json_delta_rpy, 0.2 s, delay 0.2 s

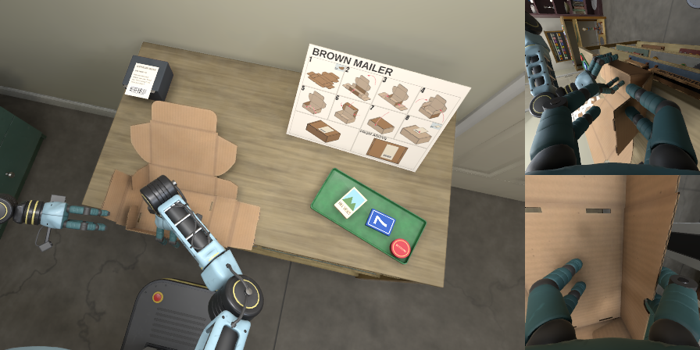R 410 -35 849, -25 0 -97, -97 -1 25, 80, tips 19 -48 131, 19 48 131, -19 48 131, -19 -48 131. L 381 132 951, 14 -87 -48, 7 49 -87, 35, tips 19 25 131, 19 -26 131, -19 -25 131, -19 27 131. Base. Camera 342 -309 1840, 27 6 -96, 21 -98 0

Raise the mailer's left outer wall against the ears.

{"right": {"position": {"x": 3.8, "y": -0.6, "z": -1.2}, "grip": 0.63, "thumb": {"thumb_x": 1.0, "thumb_y": 5.5, "thumb_z": 0.0}, "index": {"index_x": 0.0, "index_y": -5.5, "index_z": -0.4}, "middle": {"middle_x": 0.0, "middle_y": -5.4, "middle_z": 0.2}, "ring": {"ring_x": 0.0, "ring_y": 4.7, "ring_z": -1.1}}, "left": {"position": {"x": -0.7, "y": 25.1, "z": -7.9}, "ring": {"ring_x": 0.0, "ring_y": -1.0, "ring_z": -0.5}}}
